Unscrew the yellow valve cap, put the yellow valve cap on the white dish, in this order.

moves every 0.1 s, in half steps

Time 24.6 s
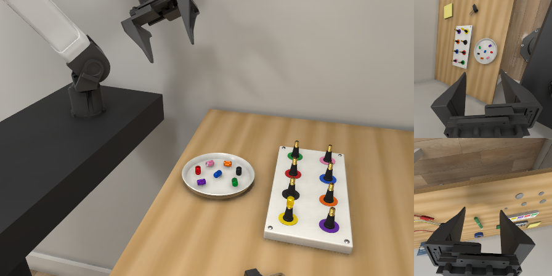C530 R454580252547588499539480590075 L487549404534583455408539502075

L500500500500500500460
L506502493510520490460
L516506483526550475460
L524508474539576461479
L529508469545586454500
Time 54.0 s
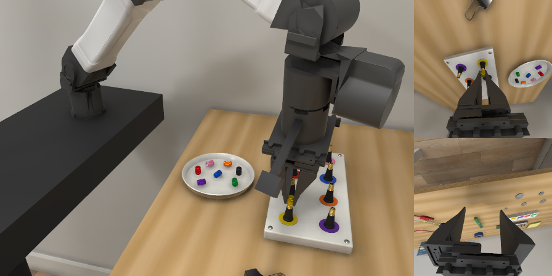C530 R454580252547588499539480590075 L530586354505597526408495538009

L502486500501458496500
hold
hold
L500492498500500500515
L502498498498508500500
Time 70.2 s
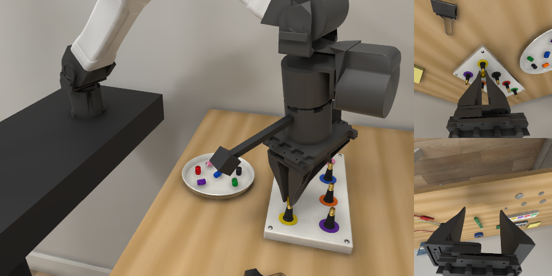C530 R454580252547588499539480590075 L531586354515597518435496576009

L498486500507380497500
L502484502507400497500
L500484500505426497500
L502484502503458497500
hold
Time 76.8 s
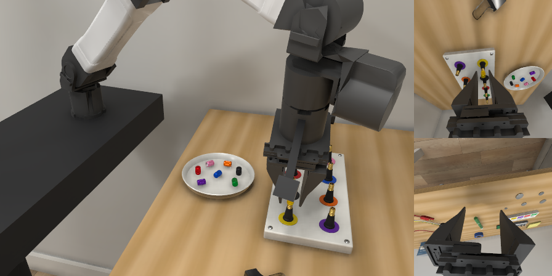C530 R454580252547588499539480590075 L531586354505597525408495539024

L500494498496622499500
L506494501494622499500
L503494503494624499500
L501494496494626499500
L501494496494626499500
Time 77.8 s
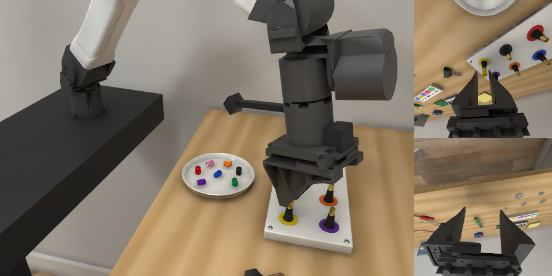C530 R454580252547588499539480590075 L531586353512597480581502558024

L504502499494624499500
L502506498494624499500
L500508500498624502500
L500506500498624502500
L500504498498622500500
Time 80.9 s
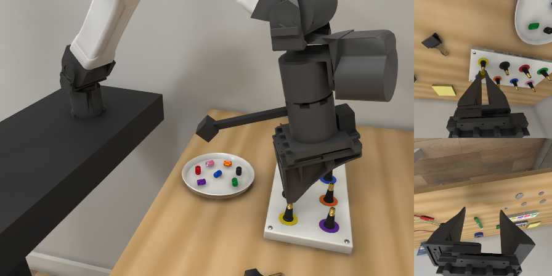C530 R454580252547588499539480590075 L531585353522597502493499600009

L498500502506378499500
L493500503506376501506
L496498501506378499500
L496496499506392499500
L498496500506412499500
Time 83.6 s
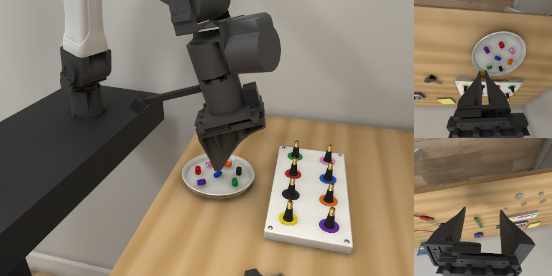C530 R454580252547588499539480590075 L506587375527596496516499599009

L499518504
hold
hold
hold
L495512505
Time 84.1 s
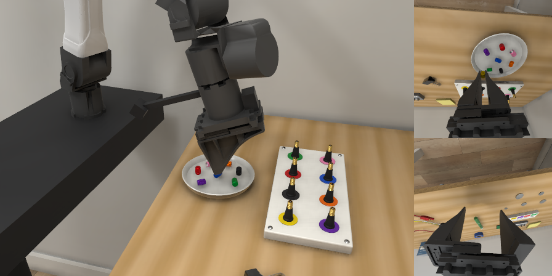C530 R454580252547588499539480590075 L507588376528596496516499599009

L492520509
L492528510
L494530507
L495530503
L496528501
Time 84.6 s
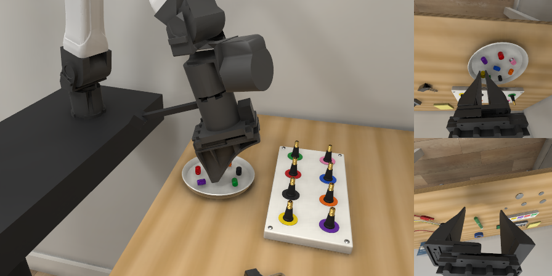C530 R454580252547588499539480590075 L505594377528596496516499599009

L498526502
L500522502
L498518502
L498514502
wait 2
L498514502500500500512
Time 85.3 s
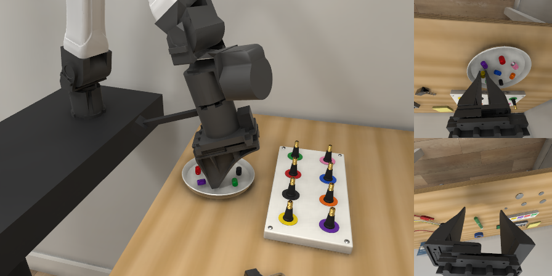C530 R454580252547588499539480590075 L505597377528596496516499599009

hold
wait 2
L495512505
L495502505
L494488507502500502500
L492464507
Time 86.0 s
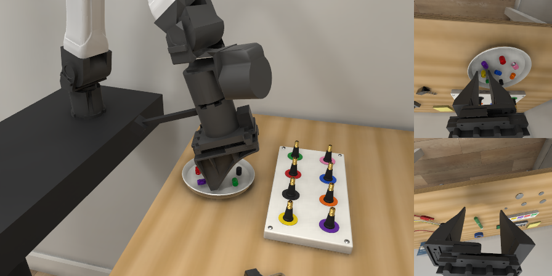C530 R454580252547588499539480590075 L505596377527596496516499599021

L495438503
L500420500
L496416499
L491424502
L489434502
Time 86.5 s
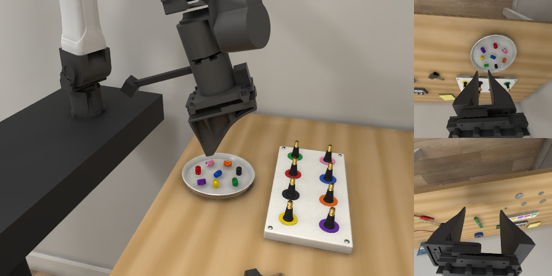C530 R454580252547588499539480590075 L503579378528596496516500599021

L489448502
L492458500
L494472501
hold
L500492498
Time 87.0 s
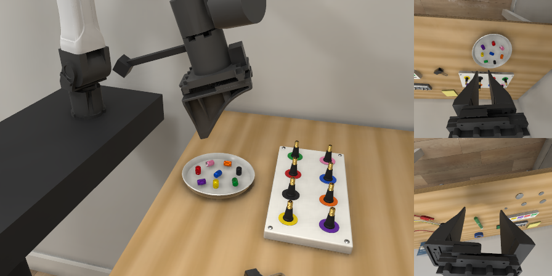C530 R454580252547588499539480590075 L501572378527596496516499599021

L502494498
hold
hold
hold
hold
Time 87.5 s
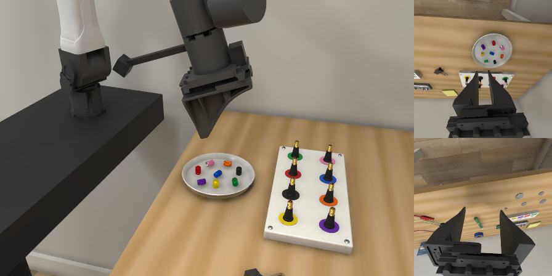C530 R454580252547588499539480590075 L501572378527596496516500599021

hold
hold
hold
hold
hold
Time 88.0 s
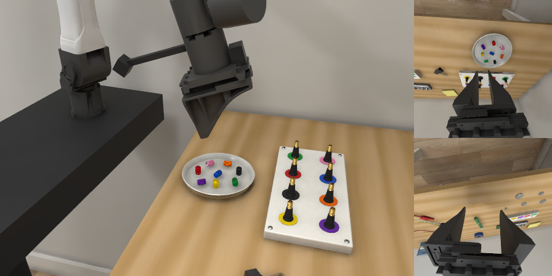C530 R454580252547588499539480590075 L501572378527596496516500599021

done
